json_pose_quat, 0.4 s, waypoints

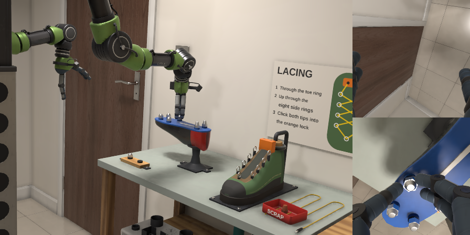R 604 -148 966, -1 -1 -100, -68 -73 1, 19, tips 0 -20 145, 12 13 145, -12 19 146. L 362 263 1037, 53 8 -85, -84 -13 -53, 126, tips 0 75 145, 12 -74 147, -12 -74 147. Base. Camera -591 -1384 1287, 68 71 -19, 73 -68 6
{"right": {"position": [0.604, -0.148, 0.966], "rotation": [0.006, 0.930, -0.368, -0.002], "gripper": 0.019, "thumb": [0.000, -0.020, 0.145], "index": [0.012, 0.013, 0.145], "middle": [-0.012, 0.019, 0.146]}, "left": {"position": [0.362, 0.263, 1.037], "rotation": [0.209, -0.729, 0.626, -0.181], "gripper": 0.126, "thumb": [0.000, 0.075, 0.145], "index": [0.012, -0.074, 0.147], "middle": [-0.012, -0.074, 0.147]}, "base": [0.000, 0.000, 0.000]}

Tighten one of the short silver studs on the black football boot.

{"right": {"position": [0.605, -0.148, 0.968], "rotation": [0.002, 0.991, 0.132, -0.002], "gripper": 0.021, "index": [0.012, 0.018, 0.146]}, "left": {"position": [0.363, 0.263, 1.037]}}
